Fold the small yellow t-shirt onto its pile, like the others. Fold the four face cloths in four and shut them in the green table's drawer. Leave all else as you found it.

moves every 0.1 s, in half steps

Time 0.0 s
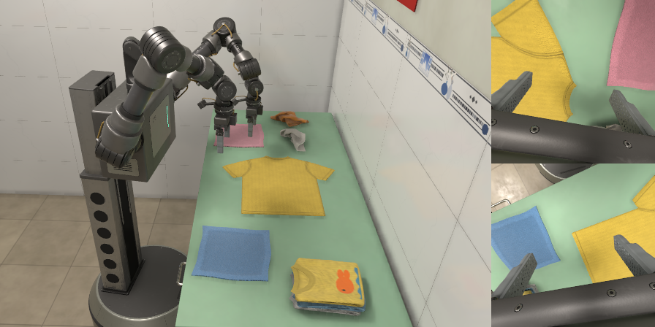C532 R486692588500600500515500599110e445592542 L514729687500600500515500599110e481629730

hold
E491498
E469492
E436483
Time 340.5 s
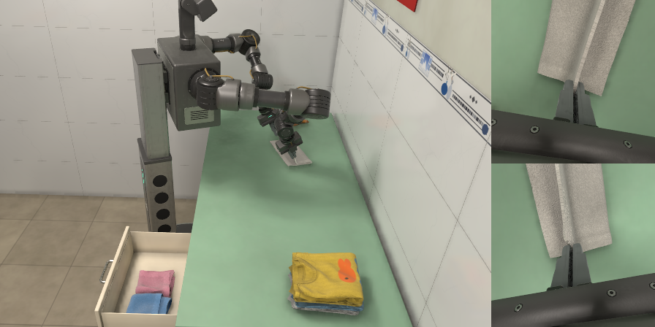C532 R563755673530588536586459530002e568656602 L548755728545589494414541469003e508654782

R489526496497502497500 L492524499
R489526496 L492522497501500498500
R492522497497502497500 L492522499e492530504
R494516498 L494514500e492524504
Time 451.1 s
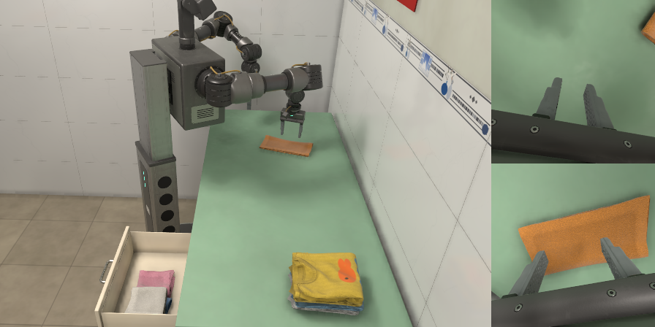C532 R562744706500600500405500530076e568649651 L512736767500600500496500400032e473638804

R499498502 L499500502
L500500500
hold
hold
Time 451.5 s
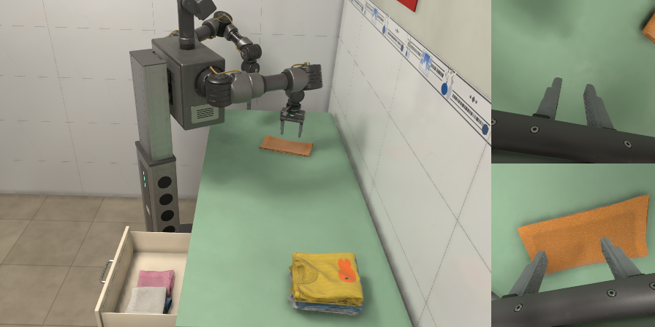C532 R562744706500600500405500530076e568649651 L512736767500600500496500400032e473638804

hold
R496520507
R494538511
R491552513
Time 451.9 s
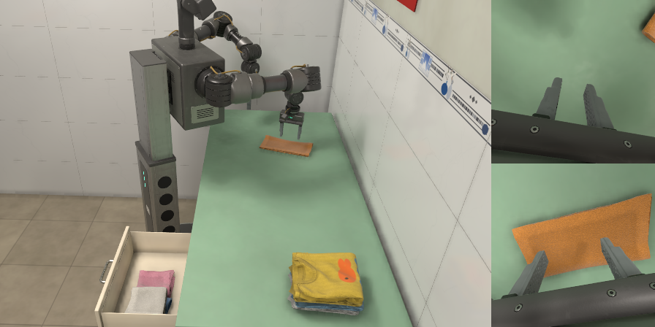C532 R562748708500600500405500530076e567652653 L512736767500600500496500400032e473638804

R492552516e487532525
R492552516
R492548514
R495538509
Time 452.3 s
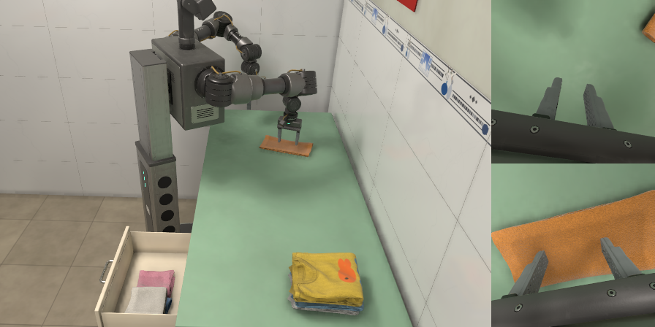C532 R560758710500600500405500530076e564658657 L512736767500600500496500400032e473638804

R498528504
R498520499
R501518498
R500518500
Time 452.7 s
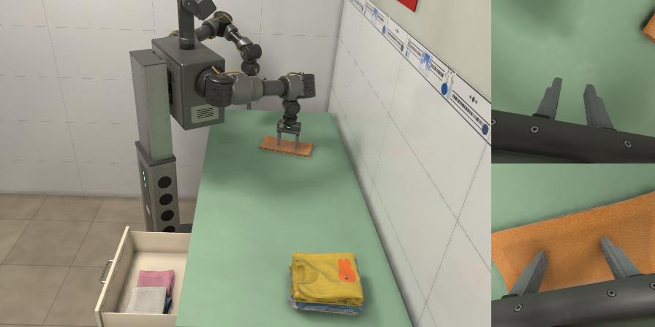C532 R560762711500600500405500530076e563662658 L512736767500600500496500400032e473638804

R500518500
R500512500
R500506500
hold
R500504500500500500493
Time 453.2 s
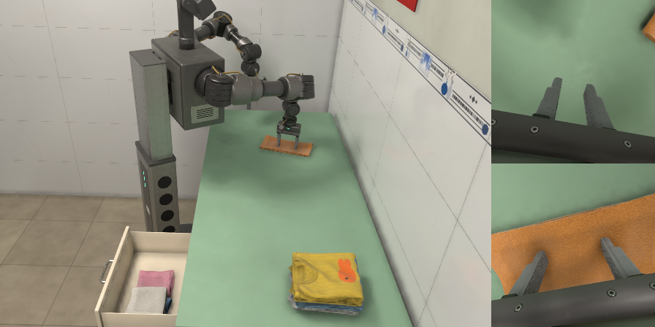C532 R560763711500600500405500530076e563663658 L512736767500600500496500400032e473638804

hold
R500504500500500500493 L500500500
R500504500499500502497
hold
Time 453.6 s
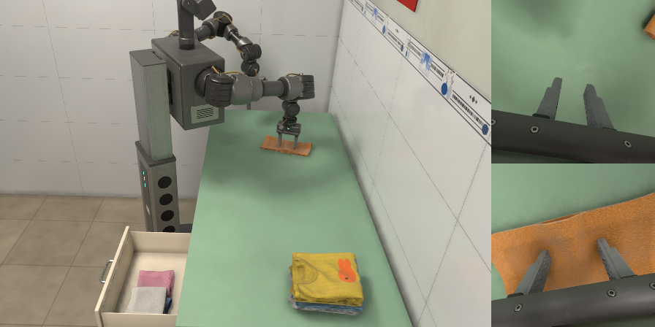C532 R560763711500600500405500530066e563663658 L511736767500600500496500400032e473638804

hold
hold
R498504499500500500493
hold
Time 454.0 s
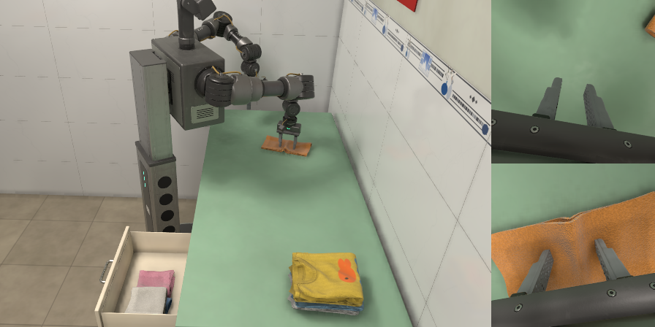C532 R560763711500600500405500530059e563663659 L511736767500600500496500400032e473638804

hold
hold
R500504500500500500492
hold
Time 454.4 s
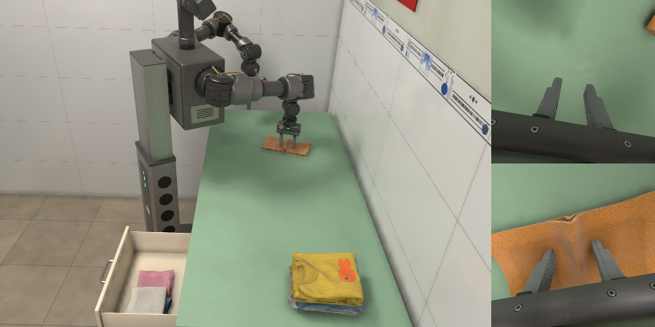C532 R560763711500600500405500530051e563663659 L511736767500600500496500400032e473638804

R501504498500500500497
hold
R501504498500500500494
hold
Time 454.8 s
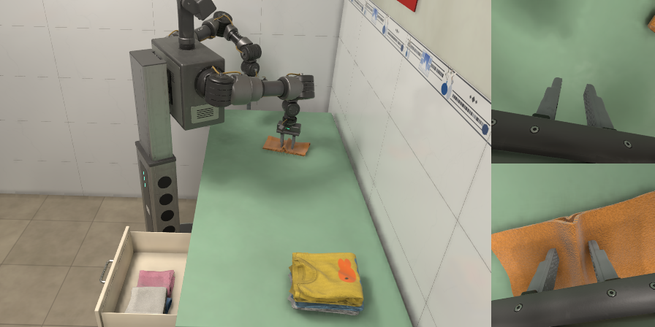C532 R560763711500600500405500530043e563663659 L511736767500600500496500400032e473638804

R500504500500500500497
hold
R500504500500500500494
hold
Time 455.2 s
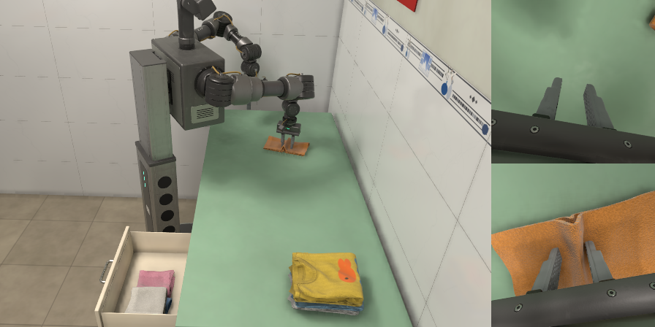C532 R560763711500600500405500530035e563663659 L511736767500600500496500400032e473638804

R501504498500500500497
hold
R501504498500500500493
hold
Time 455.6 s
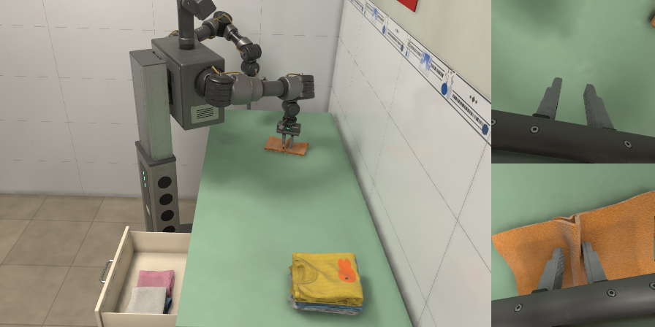C532 R560763711501600500405501530026e563663658 L511736767500600500496500400032e473638804

R500504500499500502497
hold
hold
hold
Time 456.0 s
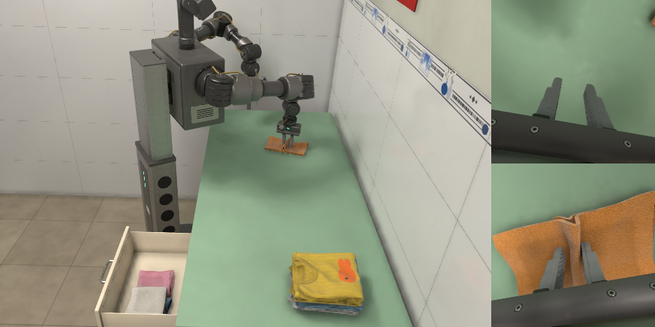C532 R560763711500600500405500530024e563663659 L511736767500600500496500400032e473638804

R501504498500500500493
hold
R501504498500500500491
hold
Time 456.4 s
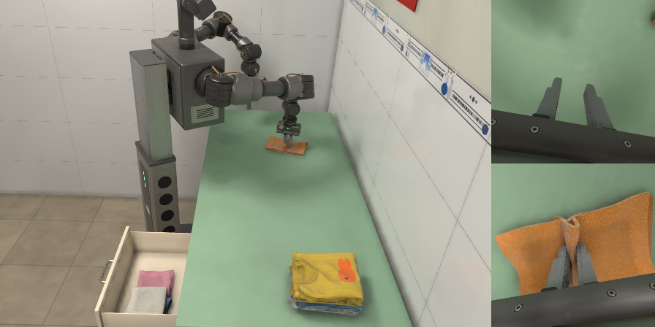C532 R560763711500600500405500530012e563663659 L511736767500600500496500400032e473638804

R500504500500500500494
R500506500500500500494
R500506500500500500495
R500506500500500500495
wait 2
R498484499
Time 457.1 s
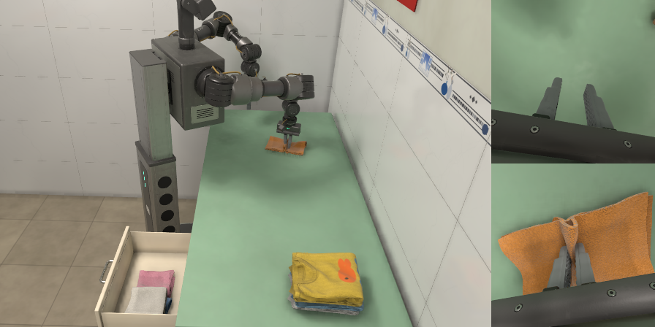C532 R560763711500600500405500530009e563663659 L511736767500600500496500400032e473638804

R498462499
R501446498e509456491
R501442498
R498440499
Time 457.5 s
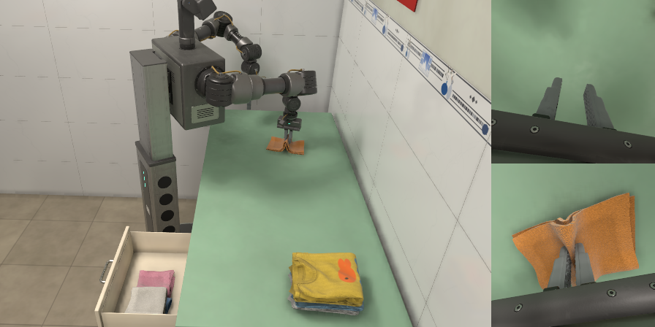C532 R560755711500600500405500530008e564657657 L512736767500600500496500400032e473638804

R498442499
R501440494500498500500
R504438488500496500500
R503436481500494500500
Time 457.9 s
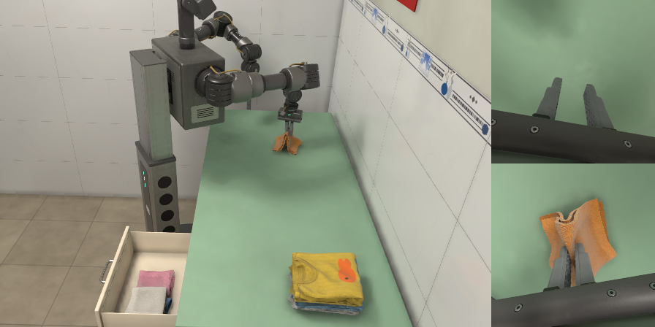C532 R560744710500600500404500529008e566649655 L512737767500600500496500400032e473638804

R503436481500494500500e510450476
R505436482500494500500e507440479
R504440484e500432484
R503460490499496502500
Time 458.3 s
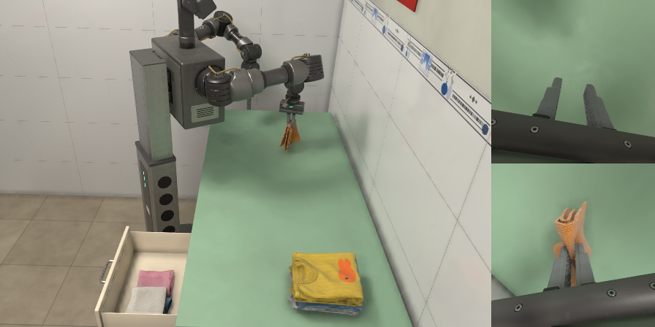C532 R561732706501600501403500525008e567638651 L512736767500600500496500400032e473638804

R501482494
hold
hold
hold
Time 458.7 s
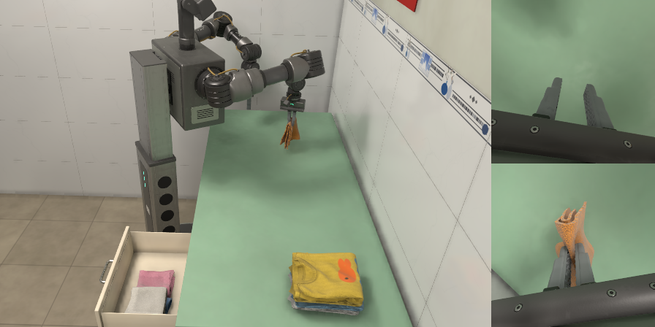C532 R561729706500600500403500525008e567636650 L512736767500600500496500400032e473638804

hold
hold
hold
hold
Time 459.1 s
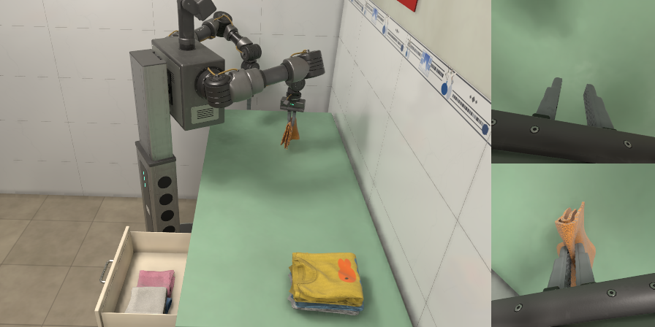C532 R561730706500600500403500525008e567636650 L512736767500600500496500400032e473638804

B500500496
B500500488
B500500479
B500500470
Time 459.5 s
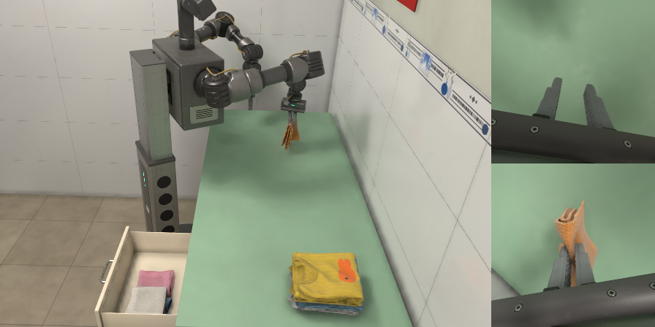C532 R562730702500600500404500527008e567636646 L514737765500600500494500400032e477638803

R502500496 L502500496 B500500463
B500500455
B500500449
B500500443
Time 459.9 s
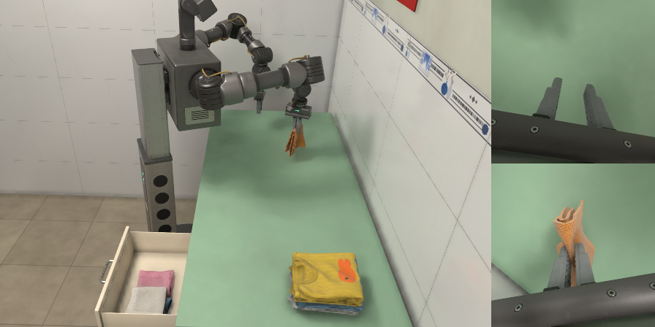C532 R566730689500600500407500537008e564636630 L525737756500600500483500401032e494638797

R499500497500502500500 L501498498 B500500437
B500500432
B500500426
L500500498 B500500423
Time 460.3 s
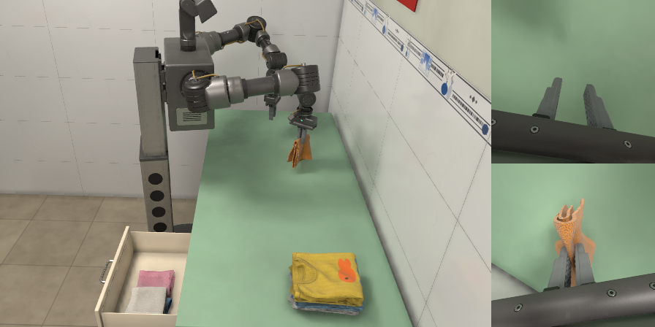C532 R569730660500600500417500556008e556636606 L543736735500600500463500407032e519638783

B500500418
B500500416
R500498498 B500500415
B500500413
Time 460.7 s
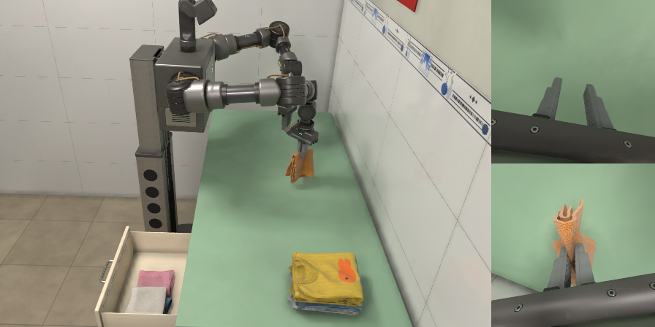C532 R565730628500600500433500574008e539636579 L558737707500600500442500419032e546638759

B500500412
B500500412
B500500413
R498500501 B500500414
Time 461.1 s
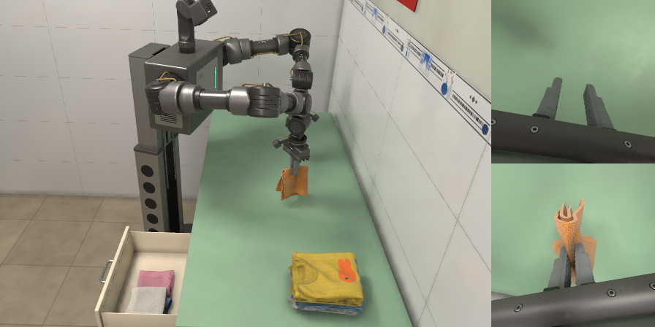C532 R555730600500600500451500587008e515636555 L565737679500600500425500433032e567638729

B500500416
B500500421
B500500424
B500500427
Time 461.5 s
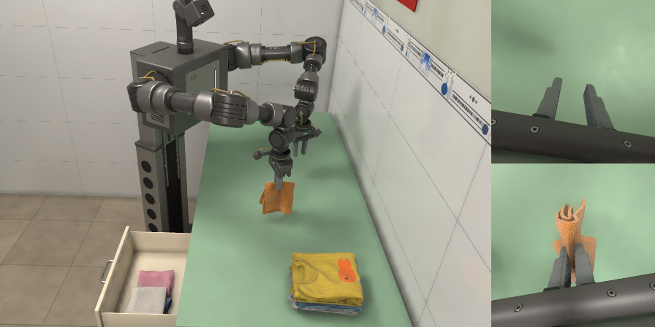C532 R534730571500600500475500597008e489636540 L565737644500600500411500455032e579638696

B500500434
B500500438
R501498502 B500500445
B500500452
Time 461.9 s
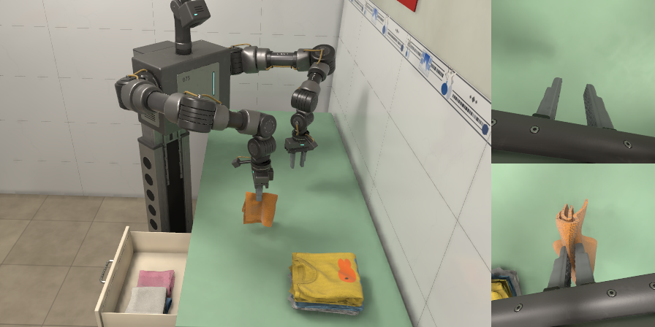C532 R517730555500600500493500600008e466636532 L560737621500600500404500472032e583638669

B500500460
B500500466
R501500501 L500500503 B500500474
R501500501 L500500503 B500500483
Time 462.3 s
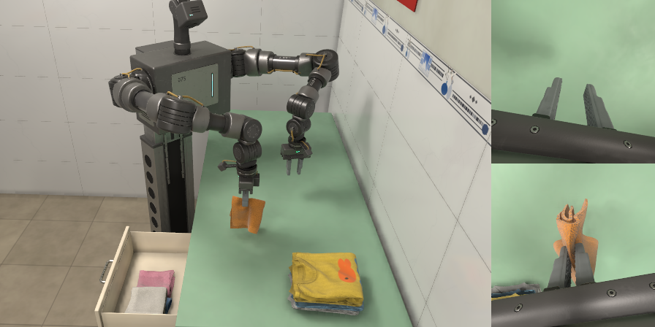C532 R506730547500600500503500600008e453636530 L555737609500600500402500482032e583638655

R503500503 L502500504 B500500491
hold
hold
hold
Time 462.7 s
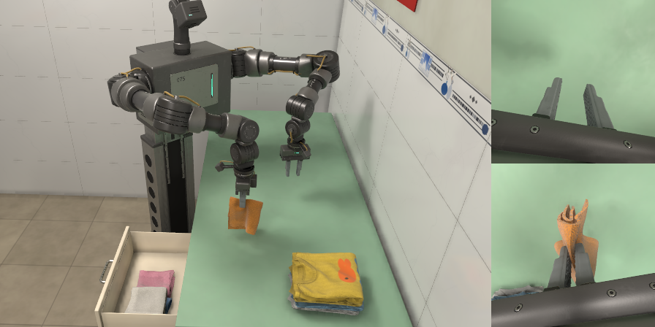C532 R504730547500600500505500600008e451636530 L555737607500600500401500483032e583638653

hold
hold
hold
hold
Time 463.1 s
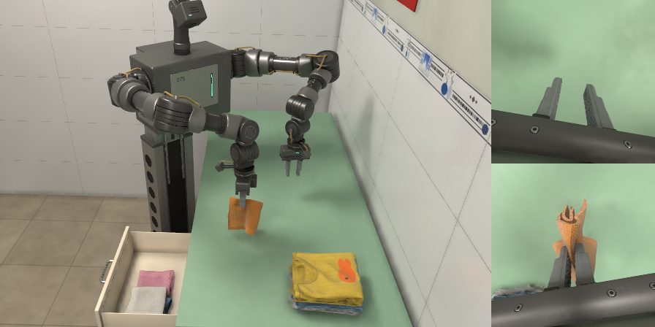C532 R504730546500600500505500600008e451636530 L555737607500600500401500483032e583638653

hold
hold
hold
hold
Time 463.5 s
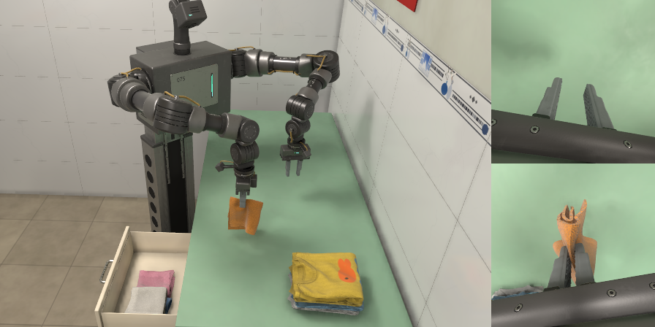C532 R505730547500600500504500600008e451636530 L555737608500600500401500483032e583638653

hold
hold
R496500499
R472500487
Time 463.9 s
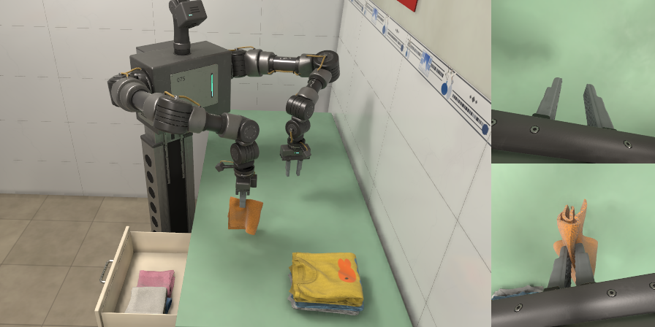C532 R505730547500600500504500600008e451636530 L555737608500600500401500483032e583638653

R443500471500500497500
R424500460
R420500459501500496500
R420500462
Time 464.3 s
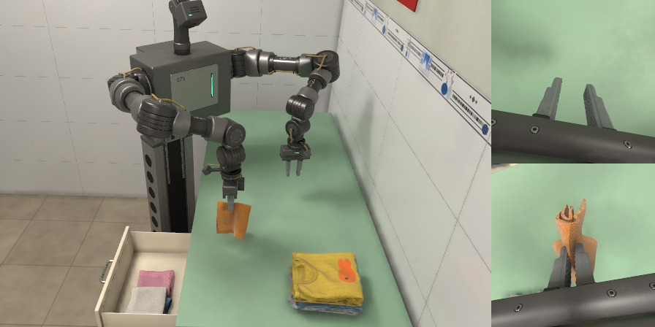C532 R492730540502600500504500600008e439636522 L555737607500600500401500483032e583638653

R421502463500498497500e419492466
R424502463
R423502462500500497500
R424500460
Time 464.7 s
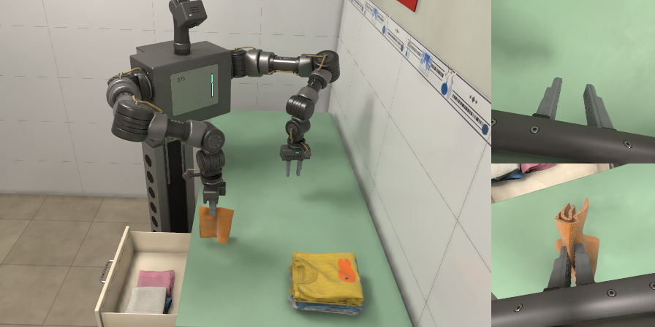C532 R478730533504600500503500600008e423635516 L555737608500600500401500483032e583638653

R421500460500500497500
R423500462
R423500462500498497500
R423502462e408500492
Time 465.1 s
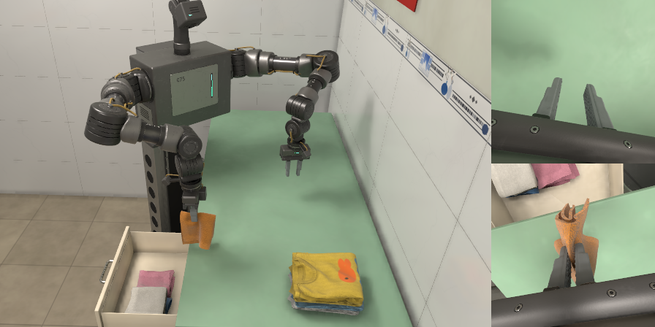C532 R463730526505600500502500600008e406636512 L555737607500600500401500483032e583638653

R423502462500500497500e407500496
R423502462500500497500e411498501
R422500459
R421500460500500497500
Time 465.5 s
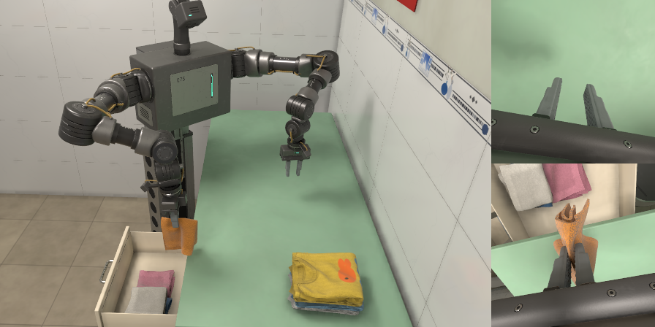C532 R448731518507600500501500600008e388636512 L555737607500600500401500483032e583639653

R425504462500500497500
R435524469
R446546474500500497500
R455560479
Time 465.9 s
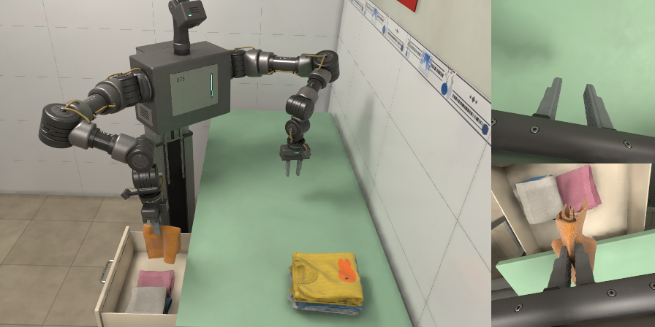C532 R436735512509600500501500600008e374640514 L555736608500600500401500483032e583638653

R460562480
R472564487496500499500
R484568492493500499500
R493570496491500498500
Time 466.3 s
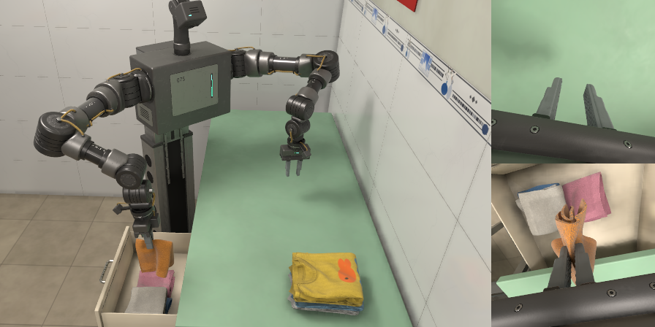C532 R430745509510600499500501600008e370647515 L555737607500600500401500483032e583638653

R495568496490502500500
R494568498490502500500
R496564499490500500500
R497542497
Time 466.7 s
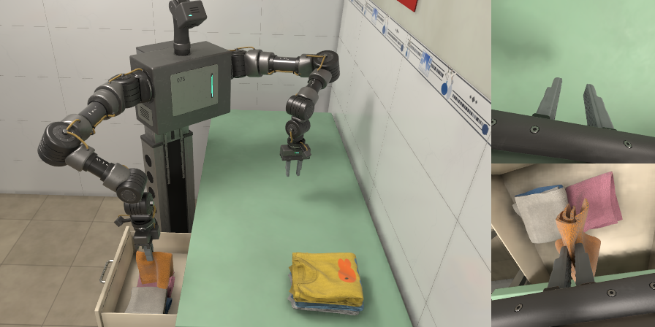C532 R429759509510599493501507600008e372655514 L555737607500600500401500483032e583638653

R498518499
hold
hold
hold
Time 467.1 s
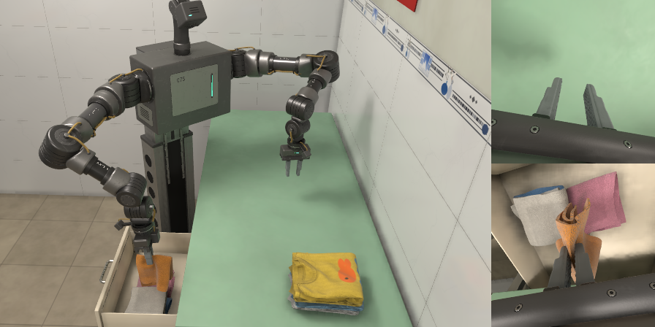C532 R429763508510599492500508600008e372656514 L555737607500600500401500483032e583638653

hold
hold
R498498499
hold
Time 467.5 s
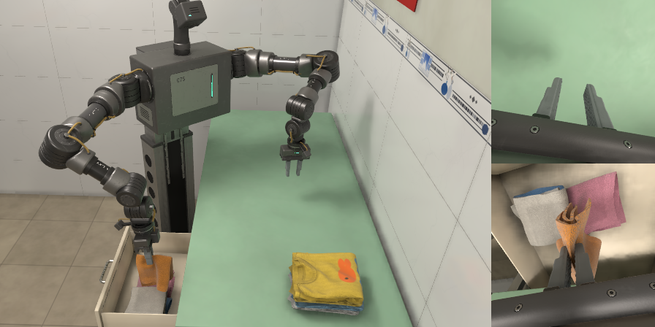C532 R429762508510599492500508600008e372656514 L555737607500600500401500483032e583639653

R498498499
hold
hold
hold
